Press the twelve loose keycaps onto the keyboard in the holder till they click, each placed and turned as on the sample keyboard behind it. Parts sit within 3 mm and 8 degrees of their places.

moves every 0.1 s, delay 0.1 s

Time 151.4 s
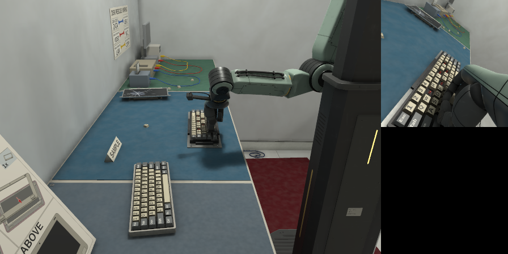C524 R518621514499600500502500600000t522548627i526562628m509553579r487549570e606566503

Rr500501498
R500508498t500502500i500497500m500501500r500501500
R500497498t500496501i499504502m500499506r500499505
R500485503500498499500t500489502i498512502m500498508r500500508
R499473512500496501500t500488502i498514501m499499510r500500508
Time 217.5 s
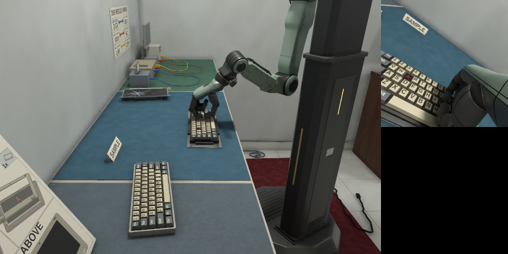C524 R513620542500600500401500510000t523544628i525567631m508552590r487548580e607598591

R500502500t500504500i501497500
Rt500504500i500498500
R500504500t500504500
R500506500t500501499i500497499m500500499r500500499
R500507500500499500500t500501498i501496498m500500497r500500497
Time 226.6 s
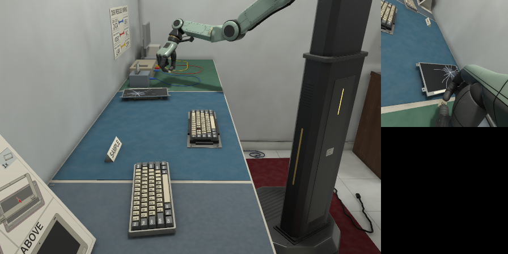C524 R466601667500600500436500423003t523540629i524569631m508554576r486552568e552544644

R500481500e499479500
R500482500e500479500
R500486500e499478500
R500493500e499485500
hold
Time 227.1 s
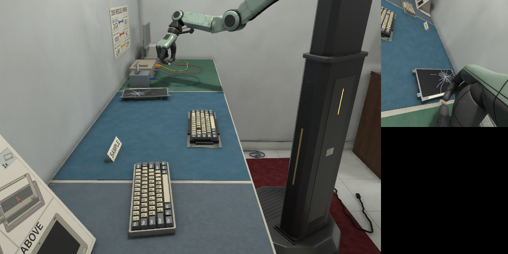C524 R466590667500600500436500423003t523540629i524569631m508554576r487552568e552532644

hold
hold
hold
hold
R505495498
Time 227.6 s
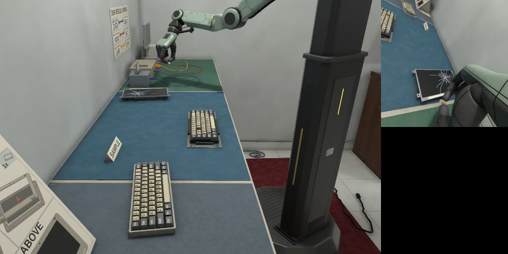C524 R467590667500600500436500423003t523540629i524569631m508554576r487552568e552531644

R510491495501500501500
R515494493502500504500
R518497492503500507500
R520500491504500508500
R522502488504500510500
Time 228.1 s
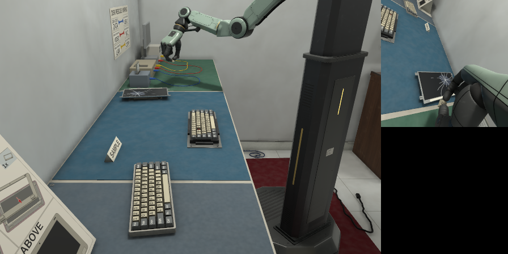C524 R474586663490599505436498423003t523540629i524569631m508554576r486552568e564544637

R526504487504500511500
R528505487505500511500
R529507486506500512500
R531508485507500514500
R527507487505500512500
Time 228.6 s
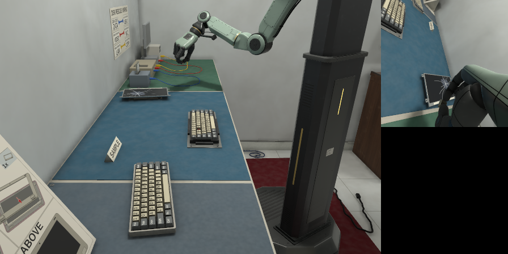C524 R487588657470594514437492423003t523540629i524569631m508554576r486552568e582558626

R520506491503500506500
R511505495
hold
R500502501
hold
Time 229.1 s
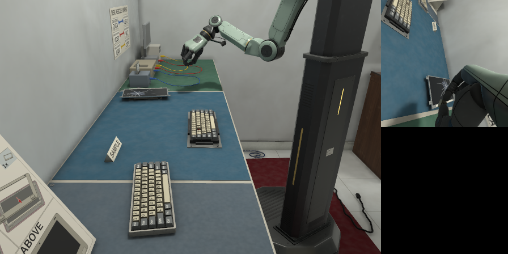C524 R494590654462591518438489422003t523540629i524569631m508554576r487552568e595564617

hold
B497500501
B488500501
B475500500
B464500499
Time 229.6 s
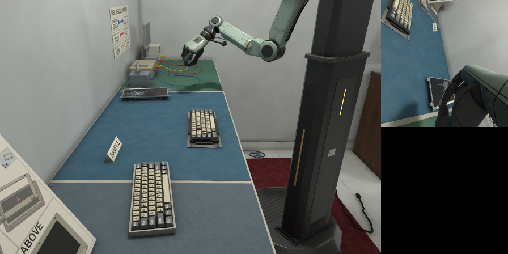C524 R496591650462591517438489422003t523540629i524569631m508554576r487552568e597564612

B455500499
R502499497 B450500499
B448500499
B450500500
B455500500
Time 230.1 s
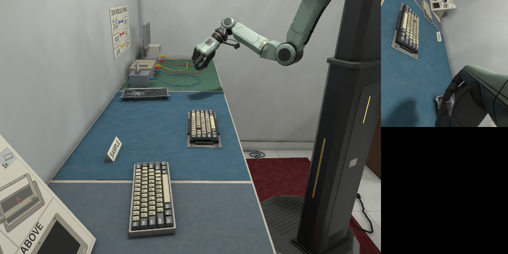C524 R510590628462591518438489422003t523540629i524569631m508554576r487552568e609564594

B463500500
B473500500
B486500500
hold
hold
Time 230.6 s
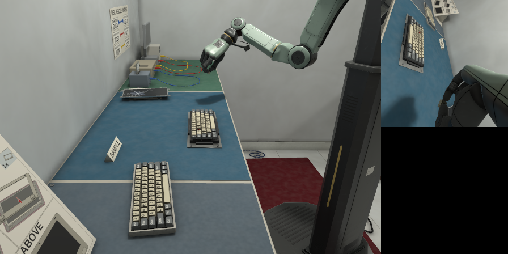C524 R518589615462591518438490422003t523540629i524569631m508554576r487552568e618564579

hold
hold
hold
hold
hold
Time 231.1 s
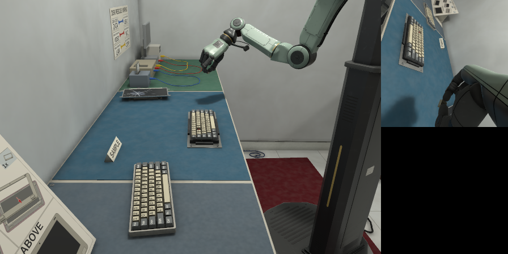C524 R518590616462591518438489422003t523540629i524569631m508554576r487552568e618564579

R499501500499501500500
R498498492498505501500
R496495483496511502500
R493496470491519504500
R490499461487526506500
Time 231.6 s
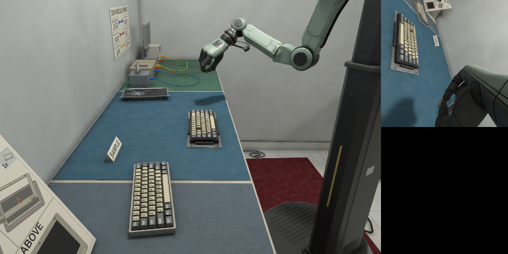C524 R516588611462591518429484431003t523540629i524569631m508554576r486552568e620565576

R490502460486527507500
R492504463486524507500
R494505467486522506500
R494505470486520505500
R495505472487518504500
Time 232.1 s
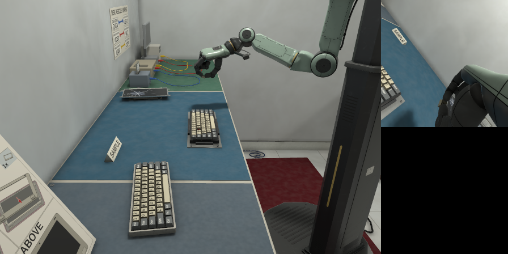C524 R511589588461591510409463482003t523540629i524569631m508554576r487552568e638568561

R496505474489516503500
R496505476491515503500
R496505477491514503500
R497505478491514502500
R498506479492514501500
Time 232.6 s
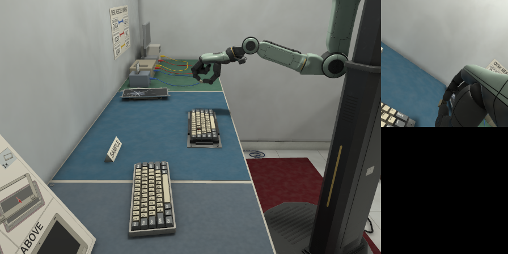C524 R509591576459591505410459513003t523540629i524569631m508554576r487552568e644568559

R497505479492513501500
R497505478491513501500
R497506478491514501500
R497506477491515501500
R498507475490516500500
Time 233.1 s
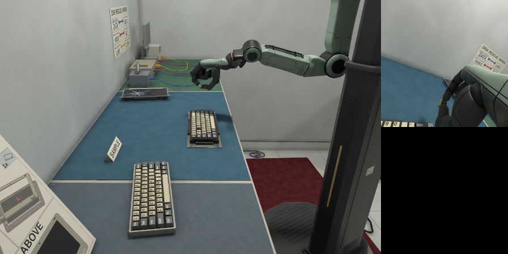C524 R508594562458591501420462546003t523540629i524569631m508554576r486552568e643568560

R498508472489517499500
R497508470488519499500
R497510468488521495500
R497511466488522491500
R496511465490523487500
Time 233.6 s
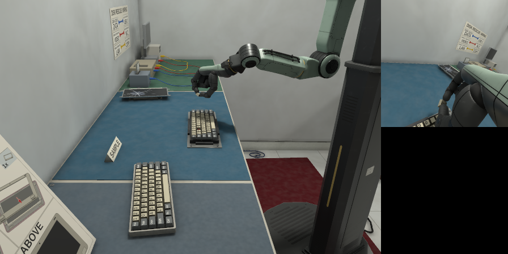C524 R507598547462592497440478577003t523540629i524569631m508554576r487552568e633568558

R496512465492523483500
R496512467494521482500
R497512470497519484500
R499512473498519486500
R499513475499518487500
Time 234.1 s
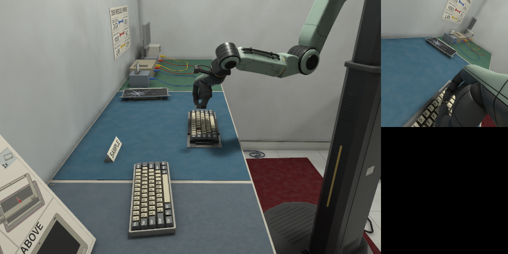C524 R507604529486599498474498596003t523540629i524569631m508554576r487552568e606561543

R499515477499516490500
R500517478500515493500
R501517482500512495500
R500516488500508498500
R500514494499504499500
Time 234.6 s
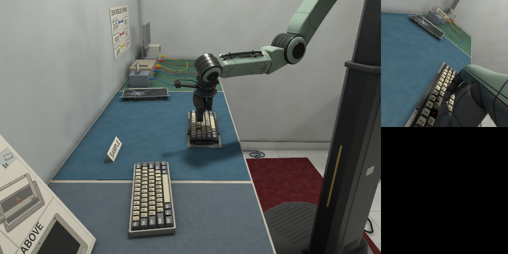C524 R508613518500600501502499600003t523540629i524569631m508554576r487552568e587548530

hold
R500502500
hold
hold
R500506499t499505498
R501511499
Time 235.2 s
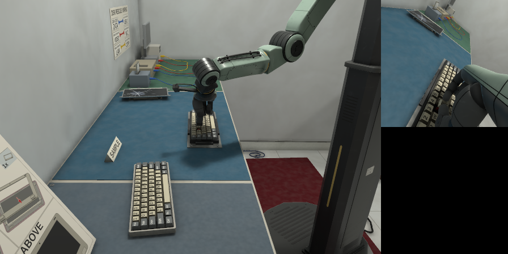C524 R508615517500600500504500600003t523540629i524569631m508554576r487552568e585546528

R501512499t500504498
R500510500m500500501
R499508500i501496498r500500501
R500505500m500500502
R500503500r500499502
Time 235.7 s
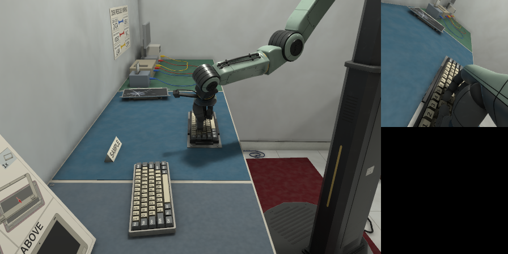C524 R508620517500600500504500600003t522539629i525569631m508554577r486552568e584545528

hold
Rm500500501
Rt501503499r500500501
Ri500497499
Rt500501500i500499500
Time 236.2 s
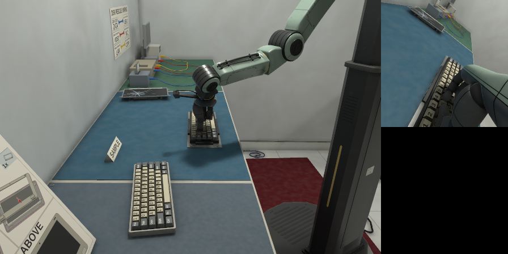C524 R508621517500600500504500600003t522539629i525569631m508554579r487551570e584545528

Rt499500500i500501500m500500499r500500499
Rt499499500
Rt500498500i500502500
hold
Rt500498500i499503501
hold
Ri500503501
R500502499t500501500
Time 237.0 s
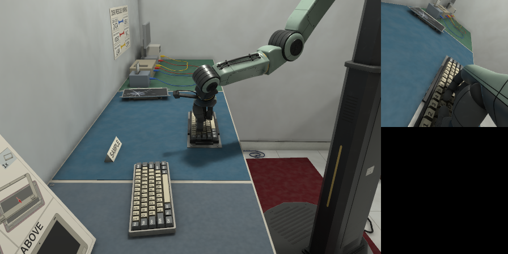C524 R508621516500600500504500600006t521537629i524570630m508554578r487551569e584545527

R500501499
R500499499i500502501
R500497500t500501500
Ri499501500m500499504r500499503
Rt500501500m500499507r500499506
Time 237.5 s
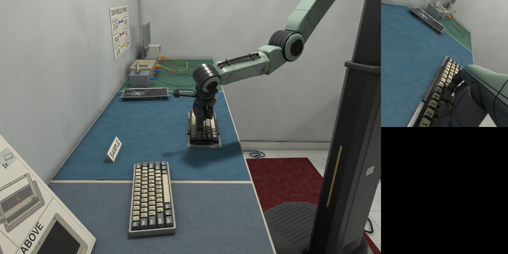C524 R508620516500600500504500600006t521538629i525573631m508554578r487551570e584545527

Rt501501500m500499508r500499507
Rm500500506r500499506
Rt500502500i500497500m500500505r500499505
R500501499t500505500i501494500
R500501498r500500501
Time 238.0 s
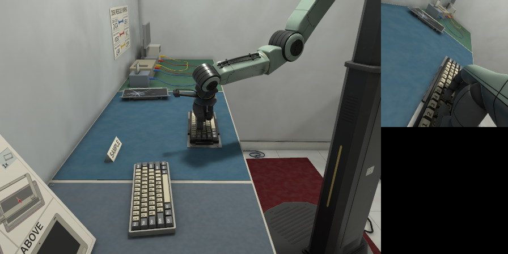C524 R508620516500600500504500600003t522540629i524572631m508552589r487548579e584545528

R501501497t500504500i501494500
R501501497t500503500i500494500
Rt500503499
Rt500504499
R500502500t500504500i500499499
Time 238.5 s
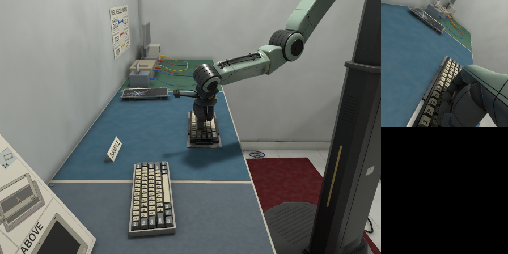C524 R509619515500600500504500600000t522546629i525563631m508552590r487549580e584545527

R500503500t500501500
R500505500t501501499i501497498m500500499r500500499
R500507500m500500497r500500497
R500508500500501500500m500499496r500500496
R500510499500502500500t500502499i500497499m500500496
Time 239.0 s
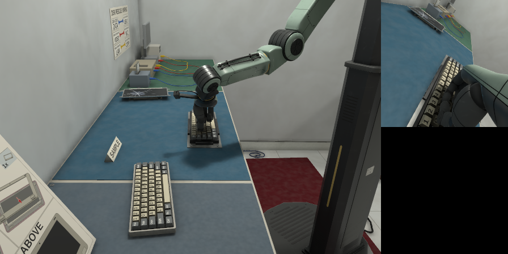C524 R509621515500600500504500600000t523547628i526562630m508552587r487549578e584545527

R499513499t500505498i500495498m500500496r500500497
R500514499m500500496r500500497
R500514499m500500496r500500497
Rm500500496r500501497
Rm500500496r500501497
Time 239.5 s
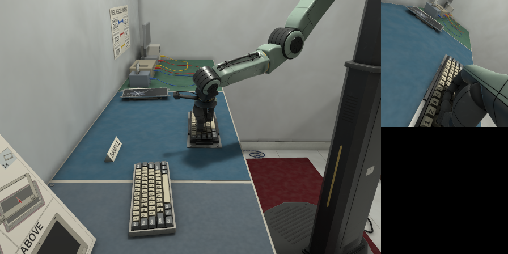C524 R508621515499600500506500600000t522548627i526562628m509552580r487549572e582543526

Rr500501497
R500512499t501503500i500496501m500501498
R500503499t501492512i498508513m500500502r500500501
R500493499t499466523i494538524m500497505r500499506
R502486500500497499500t492445519i493560518m499500508r500497508
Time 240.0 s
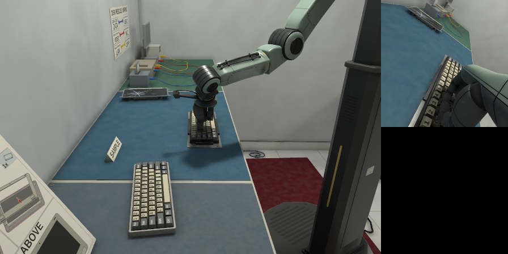C524 R508620515499600500506500600000t522545634i525562635m509552579r487550570e583544526

R506488502500494499500t497448509i496559508m499500508r500499507
R508490505500492502500t500467497i500543494m500502507r500500505
R506481503498491505500t503489497i501511497m500501504
R508480503498490506500t501497499i500501499
R509479502499489508500i500498501
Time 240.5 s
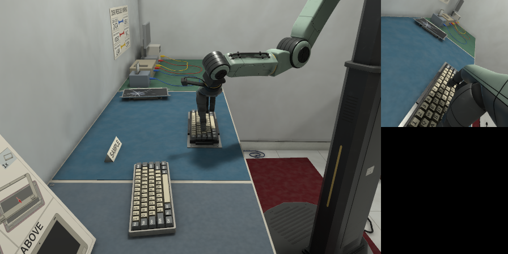C524 R511609516495600498493502600084t520486647i520627648m508552589r487548580e593552531

R509478503499488510500
R509476504499487511500
R510473505500486511500
R512471504500485512500
R513471504500484514500
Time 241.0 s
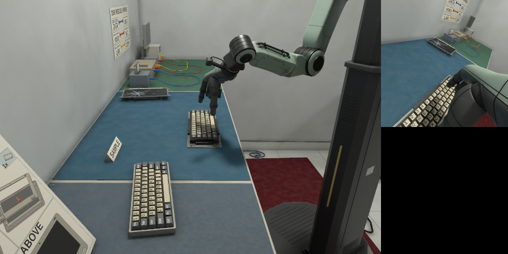C524 R515595518477597492468500595083t520486647i520625648m508552590r487548580e610562540

R512472505501484514500
R511475504502486512500
R508479503503489509500
R505486502503492505500
R503492501502495502500
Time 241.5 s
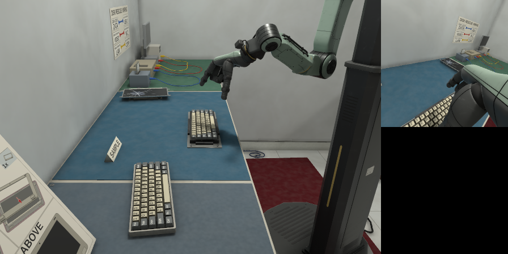C524 R520581520460591487446489583083t520486647i520625648m508552590r487548580e627567550

hold
hold
hold
hold
hold
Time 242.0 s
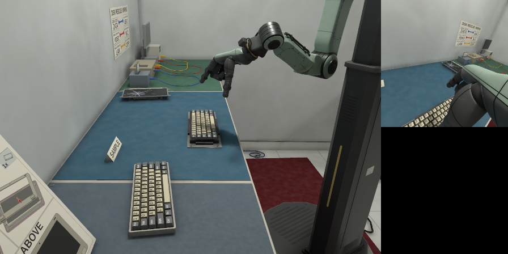C524 R521579520460591487443487581083t520486647i520625648m508552590r487548580e629567552

hold
hold
hold
hold
hold
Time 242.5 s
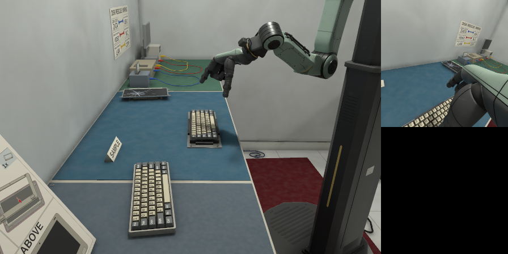C524 R521579520460591487443487581083t520486647i520625648m508552590r487548580e629567552

done
